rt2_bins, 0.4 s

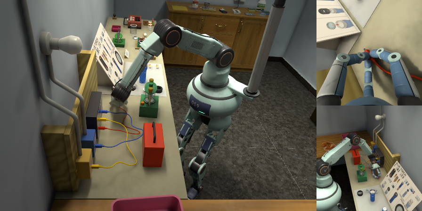R 399 -328 26, -42 -60 -68, 38 57 -73, 6, tips 0 -8 142, 12 3 144, -12 3 144. Base. Camera 1160 603 874, -62 -52 -59, -69 72 10

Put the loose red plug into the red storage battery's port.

0 128 128 140 128 128 128 255 128 128 128 128 128 128 129 129 128 128 128 128
